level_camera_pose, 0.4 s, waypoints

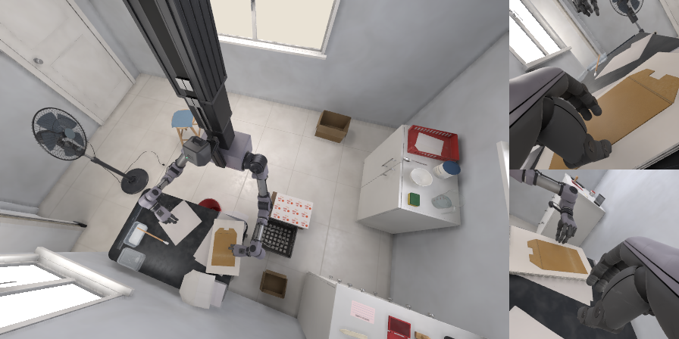R -628 1309 202, 23 95 -20, 72 -31 -62, 30, tips 15 24 125, 23 70 125, 5 70 125, -11 40 66, -27 38 60. L -228 1495 18, -47 88 5, 88 47 -10, 36, tips 16 -21 124, 23 -70 125, 5 -73 125, -11 -40 64, -27 -38 58. Base. Camera 2296, -5 92 39, 100 6 0
R343827300523595480572469438030t500500500i500500500m500500500r500500500l500500500 L443874255453588505588547490036t500500500i500500500m500500500r500500500l500500500 B500500500

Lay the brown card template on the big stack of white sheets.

R343827300523595480572469438031r500500501l500501500 L451872254453588505588547490035t500498501i500499500m500502501r500501502l500500501 B500501500
